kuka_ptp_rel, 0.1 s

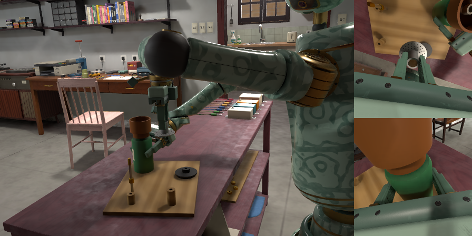R joints 94 -9 -129 44 -131 -33 -111, 618 195 85, 19 92 -34, 98 -20 -1, 69. L joints 123 48 -107 108 -109 104 -137, 491 231 206, 0 1 -100, 31 -95 -1, 23. Torso joints 240. Base. Camera -24 963 476, 52 -81 -27, -85 -52 -5

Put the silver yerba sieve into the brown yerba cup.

R: PTP_REL {A1 0.02, A2 0.01, A3 0.02, A4 0.06, A5 0.00, A6 0.05, A7 -0.04}
R: GRIP(64.0)
L: PTP_REL {A1 0.37, A2 -3.06, A3 0.25, A4 -5.54, A5 0.92, A6 1.21, A7 -1.53}
L: GRIP(18.3)
